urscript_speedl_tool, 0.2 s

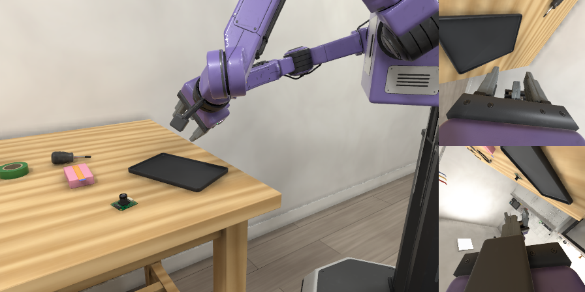R -62 179 777, -39 17 -91, 65 75 -13, 0. L -70 182 678, -40 60 70, -58 -75 32, 54. Camera 309, 0 33 95, 100 0 0

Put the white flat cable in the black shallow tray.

speedl(in_tool([-0.001, 0.001, 0.004, 0.00, 0.00, 0.00]), a=5) # right
rq_move(255) # right
speedl(in_tool([-0.158, 0.034, 0.023, -0.28, -0.58, -0.24]), a=5) # left
rq_move(108) # left
